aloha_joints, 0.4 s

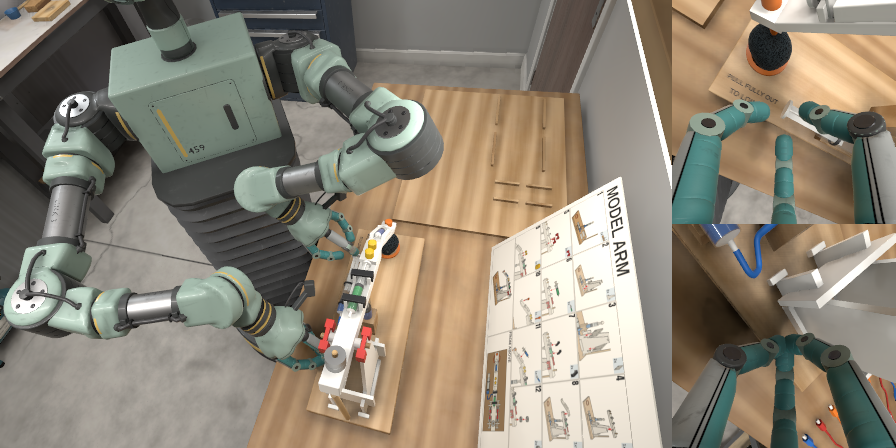R joints 81 17 -91 97 -132 68 -112, 543 77 53, 28 44 -85, 96 -10 26, 0, tips 0 -5 146, 5 4 147, -5 4 147. L joints 100 18 -116 138 -143 129 102, 350 194 80, 23 53 -82, 82 35 45, 31, tips 0 24 147, 20 -12 147, -21 -12 146. Torso joints 360. Base. Camera 806 132 799, -59 6 -81, 29 95 -13
[1.751, 0.313, -2.022, 2.410, -2.494, 2.250, 1.788, 0.22, 0.000, 0.024, 0.147, 0.020, -0.012, 0.147, -0.021, -0.012, 0.146, 1.410, 0.301, -1.596, 1.690, -2.303, 1.184, -1.954, 0.00, 0.000, -0.005, 0.146, 0.005, 0.004, 0.147, -0.005, 0.004, 0.147, 0.360, 0.000, 0.000, 0.000]

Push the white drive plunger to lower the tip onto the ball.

[1.773, 0.289, -1.977, 2.412, -2.447, 2.274, 1.786, 0.22, 0.000, 0.024, 0.147, 0.020, -0.012, 0.146, -0.020, -0.012, 0.146, 1.442, 0.328, -1.587, 1.737, -2.285, 1.210, -1.947, 0.27, 0.000, 0.020, 0.129, -0.026, -0.015, 0.118, 0.027, -0.016, 0.118, 0.361, 0.000, 0.000, 0.000]
